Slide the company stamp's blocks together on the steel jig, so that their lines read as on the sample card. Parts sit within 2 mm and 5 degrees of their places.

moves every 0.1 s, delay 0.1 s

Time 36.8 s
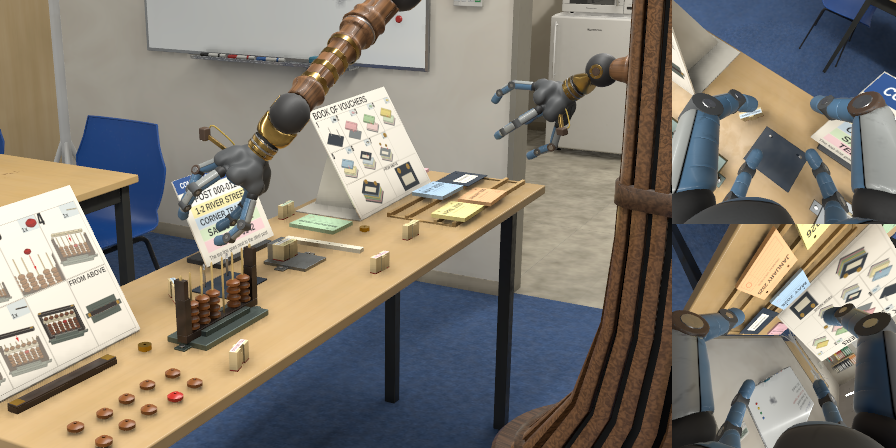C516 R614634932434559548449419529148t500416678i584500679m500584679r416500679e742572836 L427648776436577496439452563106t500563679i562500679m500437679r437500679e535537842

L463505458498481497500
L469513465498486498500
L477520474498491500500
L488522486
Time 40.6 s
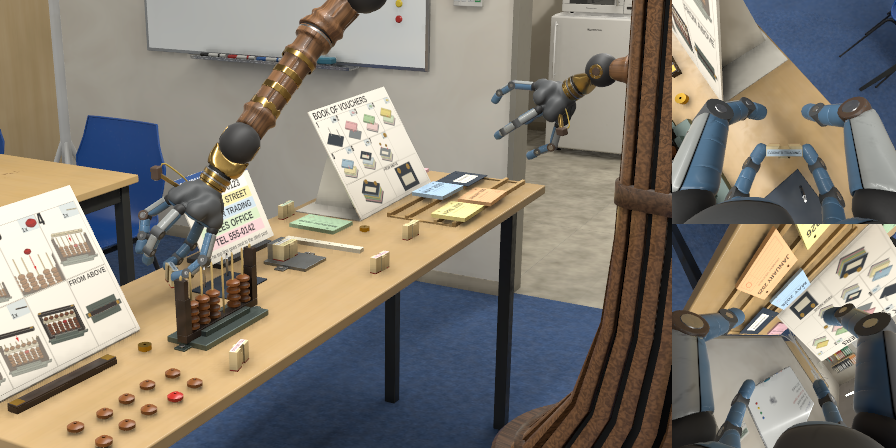C516 R614634932435559548449419529148t500416678i584500679m500584679r416500679e742572836 L410662755443579478422456545076t500547678i546500678m502451679r450502678e514533810

hold
hold
hold
hold
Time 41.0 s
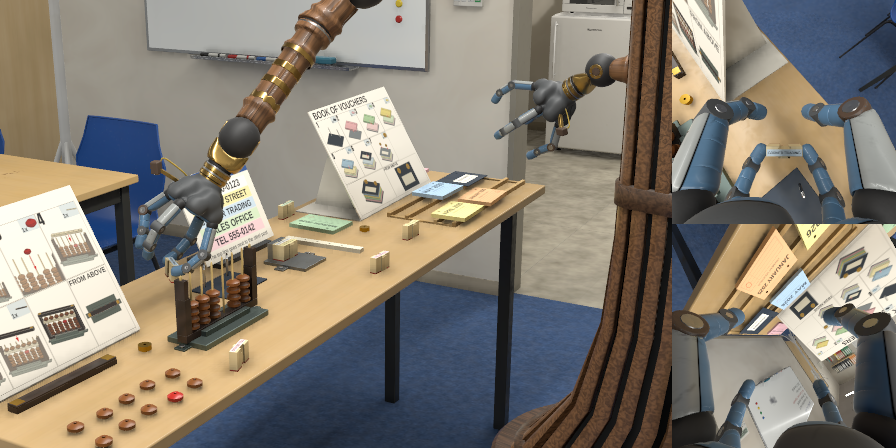C516 R614634932435559548449419529148t500416678i584500679m500584679r416500679e742572836 L410660755443579477422457545076t500547678i546500678m502452679r450502678e513532811

L504486502
L509475506500502500500
L520472518500506500500
L532475528500511500500
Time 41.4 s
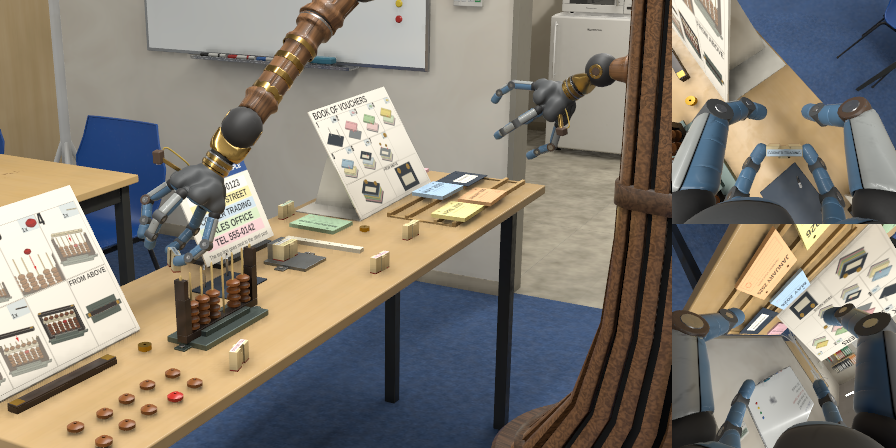C516 R614634932435559548449419529148t500416678i584500679m500584679r416500679e742572836 L414653759442579480424456548076t500547678i546500678m502452679r450502678e516529823

L539483537500515500500
L543492539500518499500e538514542
L544498539500521499500e540518534
L543500540500522499500e541520528
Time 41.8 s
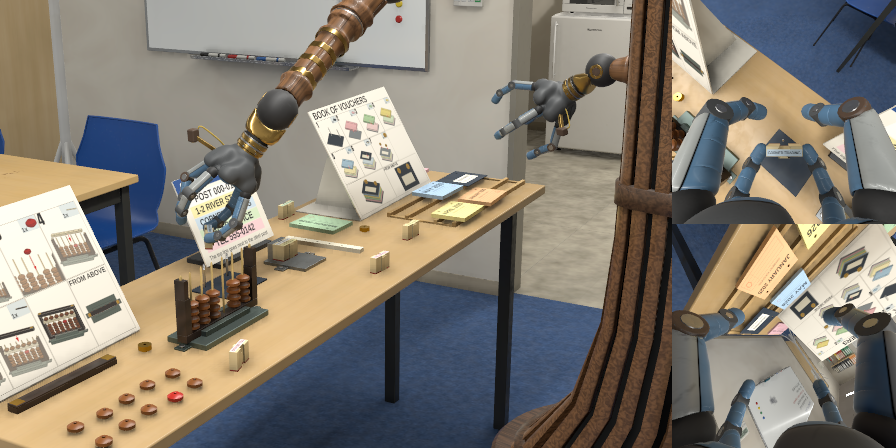C516 R615634932435559548449419529148t500416678i584500679m500584679r416500679e742572836 L429648774440579493436457564076t500547678i546500678m502452679r450502678e529532839

L544501540500523499500e541520524
L544501541500523499500e540518521
L545501541500522499500e539516518
L545501541501521499500e538514516
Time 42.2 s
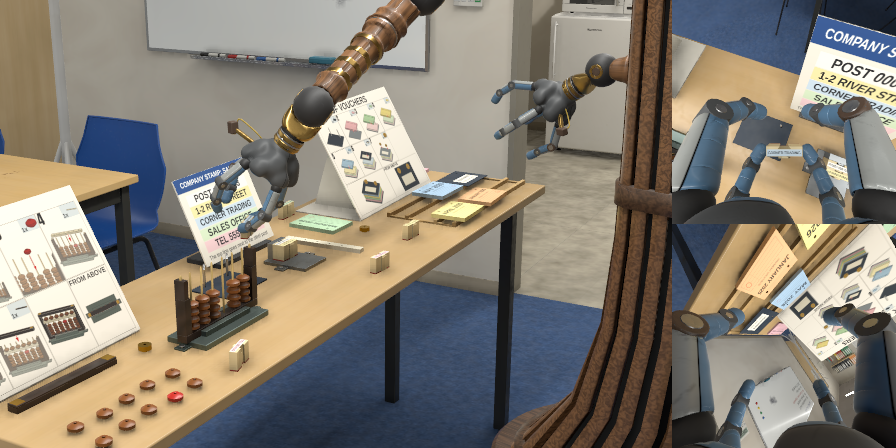C516 R614634932435559548449419529148t500416678i584500679m500584679r416500679e742572836 L448648792442580512460458582076t500547678i546500678m502452679r450502678e547540850

L544503539501519499500e537512514
L542506536500517499500e535510512
L535513531500513499500
L526521523501508499500
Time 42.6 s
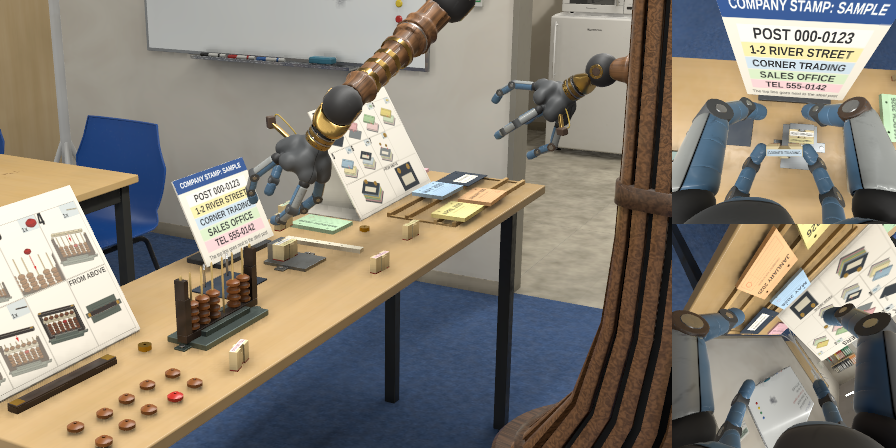C516 R615634932435559548449419529148t500416678i584500679m500584679r416500679e742572836 L466650809447581527482459590076t500547678i546500678m502452679r450502678e564545858

L516523512501504499500
L507519505
L503511501
hold
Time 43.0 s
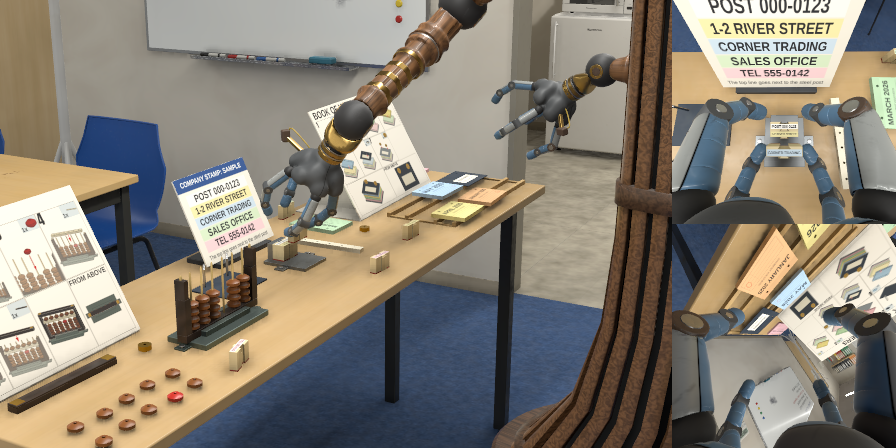C516 R614634932434559548449419529148t500416678i584500679m500584679r416500679e742572836 L472659814450581530487459590076t500547678i546500678m502452679r450502678e570549857

hold
hold
L497500501
L494502502500500499500
L495502502
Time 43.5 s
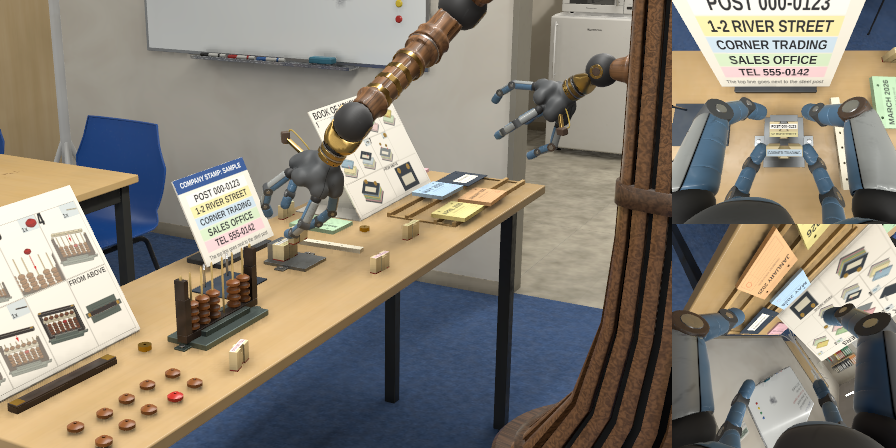C516 R615634932434559548449419529148t500416678i584500679m500584679r416500679e742572836 L471659815450581530487459590076t500547678i546500678m502452679r450502678e570549857

L497501502
L499501501
L500501500
L501501499
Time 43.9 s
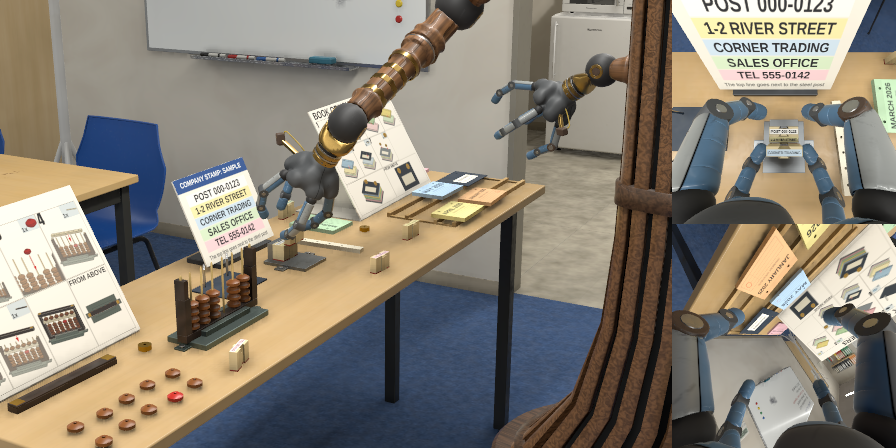C516 R614634932434559548449419529148t500416678i584500679m500584679r416500679e742572836 L469660816450582530486459590076t500547678i546500678m502452679r450502678e568549856

L500501499
L500501499
L500502500
L501502500
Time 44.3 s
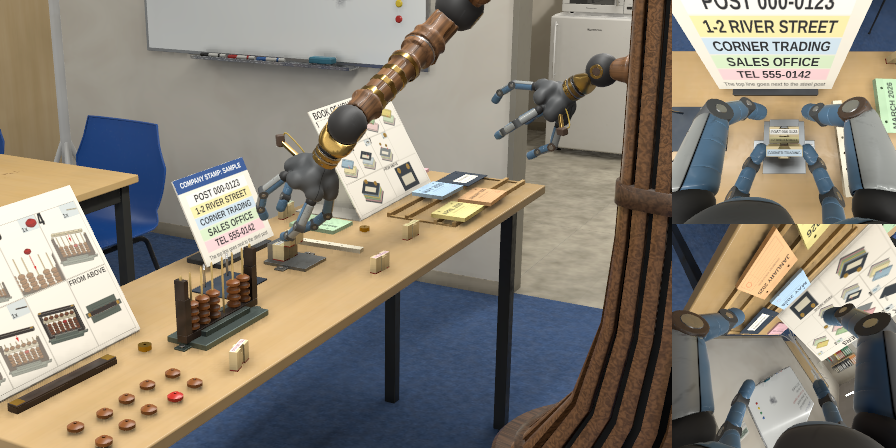C516 R615634932434559548449419529148t500416678i584500679m500584679r416500679e742572836 L469661816450582530486459590076t500547678i546500678m502452679r450502678e568549856

L501502500
L500501500
L500501499
hold
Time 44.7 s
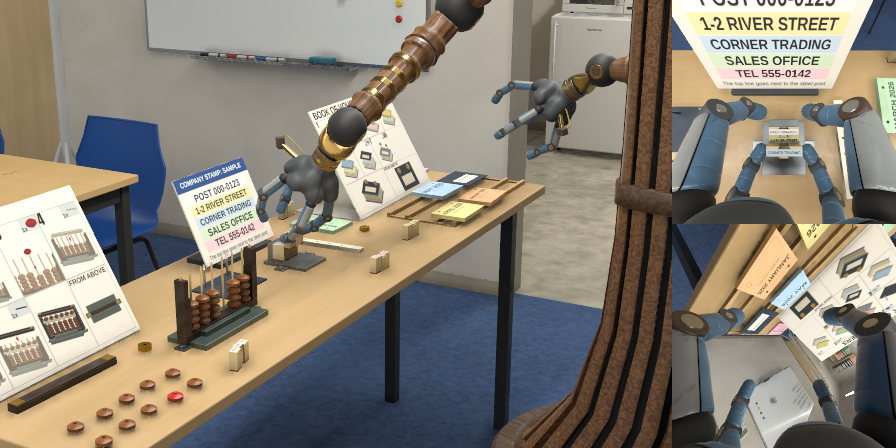C516 R615634932434559548449419529148t500416678i584500679m500584679r416500679e742572836 L469662816450582530486459590076t500547678i546500678m502452679r450502678e568550855

hold
hold
hold
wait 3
L500503499
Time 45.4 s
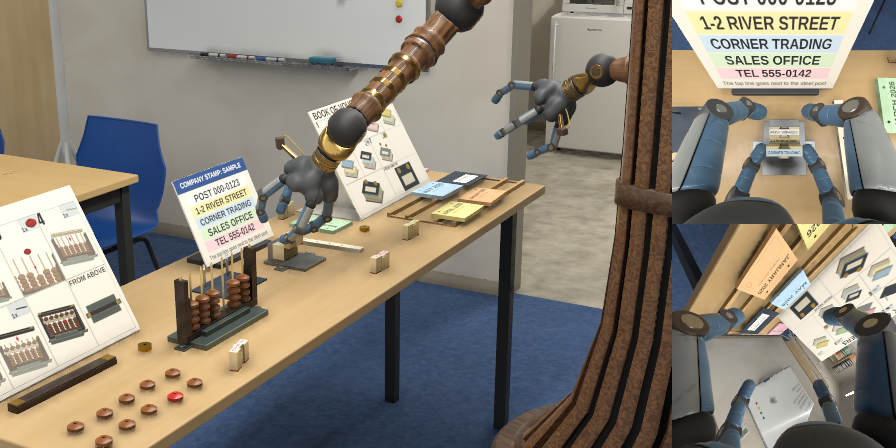C516 R615634932434559548449419529148t500416678i584500679m500584679r416500679e742572836 L469662816450582530486459590076t500547678i546500678m502452679r450502678e568550855

L500508499
L501511499
L501512500
L500511500
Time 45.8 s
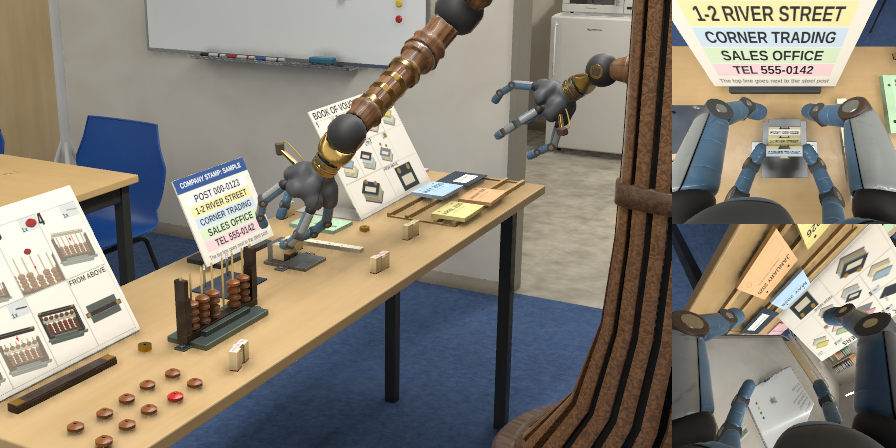C516 R615634932434559548449419529148t500416678i584500679m500584679r416500679e742572836 L469666816450582530486459590076t500547678i546500678m502452679r450502678e568551854

L500508500m498503499
L500505500
L500504500
hold
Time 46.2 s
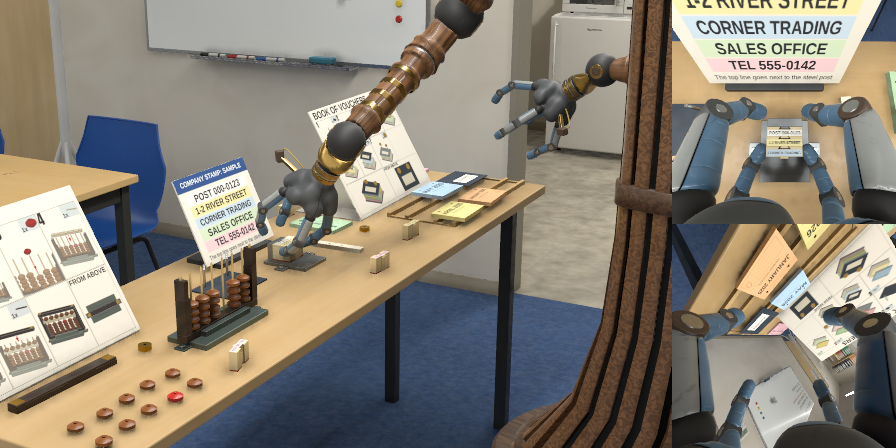C516 R615634932434559548449419529148t500416678i584500679m500584679r416500679e742572836 L468670816450582530486459590076t500547678i546500678m502452679r450502678e568553852

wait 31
L500499500
L499498500t500501500i501500500m498502500r502498500
L498498501t500507500i507500500m498495500r496498500
L498496501t500504501i505500501m498497501r498498501
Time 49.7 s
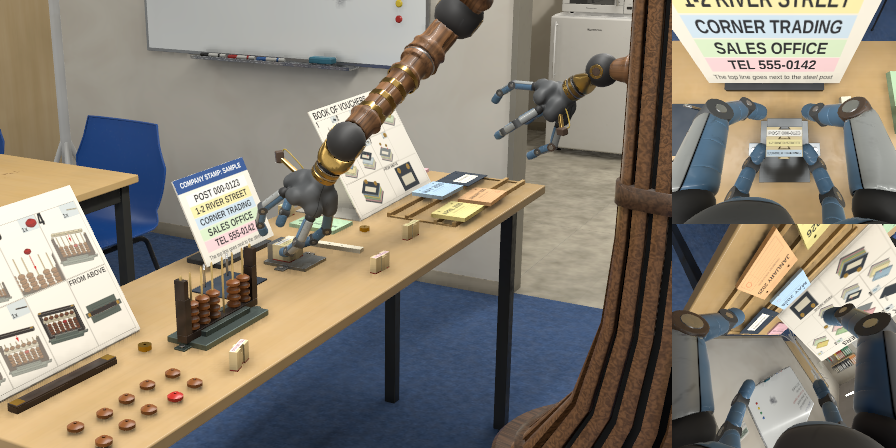C516 R615634932434559548449419529148t500416678i584500679m500584679r416500679e742572836 L468670816451582530486459590077t500548678i547500678m502451679r450502678e567553852

L499486501t500508501i510500501m499492500r493498500
L500473500t500511501i512500501m499487500r487499500
L501457499t500510500i511500500m500489500
L501446499m500494500r494500500
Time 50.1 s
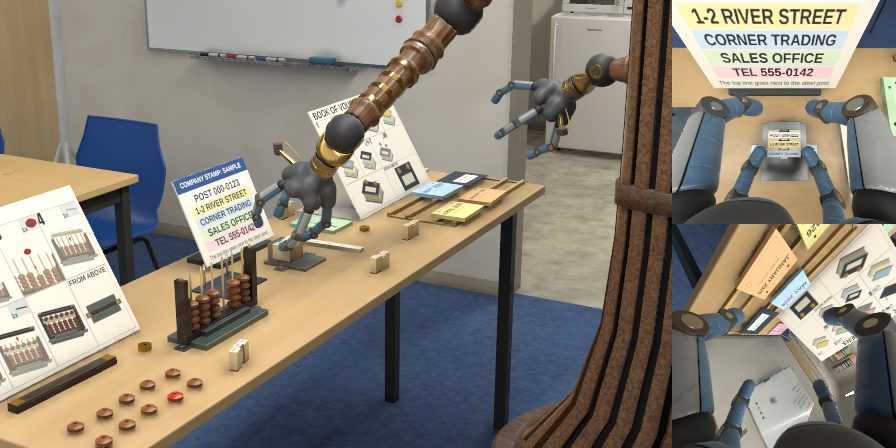C516 R614634932434559548449419529148t500416678i584500679m500584679r416500679e742572836 L468664816450582530486459590094t500557679i556500679m500443679r443500679e568551855

L501441500e498471523
L501442500
L500449499
L499458499
